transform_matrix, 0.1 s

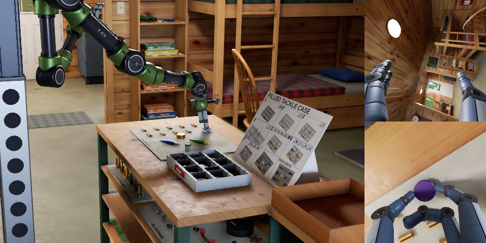R 726 -45 32, 16 -7 -98, -44 -90 -1, 15, tips 0 -29 146, 12 27 147, -12 -22 98. L 410 588 478, 64 71 29, 19 22 -96, 126, tips 0 75 145, 12 -74 147, -12 -74 147. Base. Camera -249 -2288 718, 35 90 -26, 93 -36 1
right matrix: 0.884 -0.439 0.162 0.726 -0.433 -0.898 -0.071 -0.045 0.176 -0.008 -0.984 0.032; gripper: 0.015; thumb: 0.000 -0.029 0.146; index: 0.012 0.027 0.147; middle: -0.012 -0.022 0.098
left matrix: 0.743 0.194 0.641 0.410 -0.670 0.218 0.710 0.588 -0.002 -0.956 0.292 0.478; gripper: 0.126; thumb: 0.000 0.075 0.145; index: 0.012 -0.074 0.147; middle: -0.012 -0.074 0.147
base: 0.000 0.000 0.000

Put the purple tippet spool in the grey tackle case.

right matrix: 0.884 -0.439 0.162 0.726 -0.433 -0.898 -0.071 -0.046 0.176 -0.007 -0.984 0.038; gripper: 0.000; thumb: 0.000 -0.026 0.146; index: 0.012 0.022 0.146
left matrix: 0.743 0.193 0.641 0.410 -0.670 0.219 0.710 0.588 -0.003 -0.956 0.292 0.478
